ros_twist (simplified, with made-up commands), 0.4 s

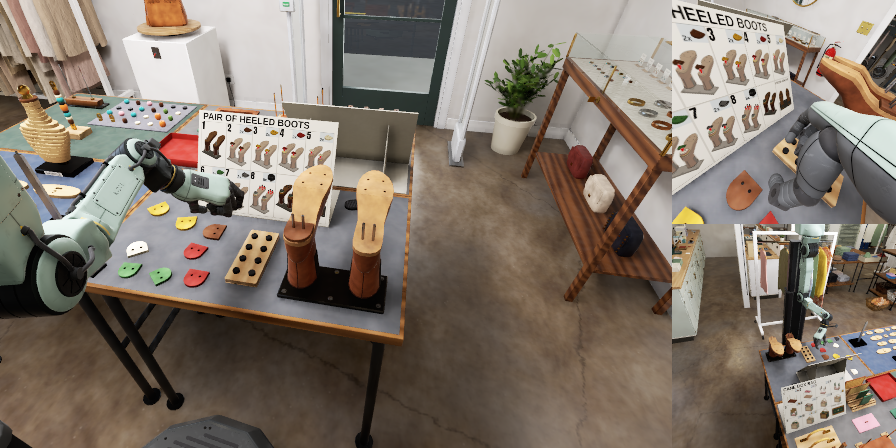R 532 55 119, 28 14 -95, 45 -89 0, 38, tips 20 17 139, 20 96 140, 8 53 89, -13 48 79. Base. Camera -103 -450 714, 73 21 -65, 29 -96 1

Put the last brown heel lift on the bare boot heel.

twist: {linear: {x: 0.040, y: 0.092, z: -0.085}, angular: {x: 0.13, y: -0.37, z: -0.53}}
gripper: {position: 0.038}
thumb: {thumb_x: 0.000, thumb_y: 0.000, thumb_z: 0.000}
index: {index_x: 0.000, index_y: 0.000, index_z: 0.000}
middle: {middle_x: 0.000, middle_y: 0.000, middle_z: 0.000}
ring: {ring_x: 0.000, ring_y: 0.000, ring_z: 0.000}
cmd_vel: {linear: {x: 0.000, y: 0.000}, angular: {z: 0.000}}
